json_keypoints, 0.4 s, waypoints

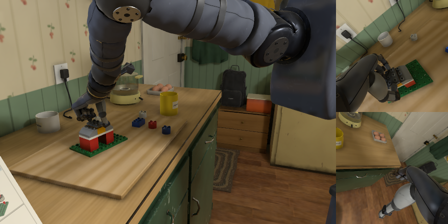R 464 -209 252, 0 0 -100, 100 0 0, 96, tips 15 -12 123, 21 106 124, 4 106 125, -13 107 122, -28 104 102. L 422 510 87, 11 -13 -99, -90 -43 -4, 26, tips 16 -20 107, 16 -77 108, 6 -45 63, -10 -43 56, -22 -42 51. Base. Camera -375 703 390, 83 -46 -31, -49 -87 0
{"right": {"points": [464.1, -209.2, 371.9, 406.1, -209.1, 251.9, 522.1, -209.2, 251.9], "thumb": [14.9, -12.0, 123.1], "index": [21.1, 105.6, 124.2], "middle": [3.9, 106.3, 125.3], "ring": [-12.5, 106.7, 121.6], "little": [-28.2, 104.3, 102.2]}, "left": {"points": [409.8, 525.4, 205.5, 401.8, 499.8, 86.3, 443.1, 519.5, 88.1], "thumb": [16.4, -19.8, 107.1], "index": [16.1, -76.6, 107.7], "middle": [6.3, -44.8, 63.1], "ring": [-9.9, -42.9, 56.0], "little": [-22.0, -42.1, 51.1]}, "base": [0.0, 0.0, 0.000]}

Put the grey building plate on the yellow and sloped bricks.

{"right": {"points": [464.4, -208.4, 372.0, 406.4, -208.4, 252.0, 522.4, -208.5, 252.0]}, "left": {"points": [409.1, 524.2, 200.8, 407.4, 501.7, 81.9, 435.7, 515.1, 83.1], "thumb": [17.4, -39.3, 100.1], "index": [19.2, -57.5, 100.3], "middle": [6.3, -44.9, 63.1], "ring": [-10.2, -43.4, 55.7], "little": [-21.6, -42.1, 51.2]}, "base": [0.5, 0.1, 0.000]}
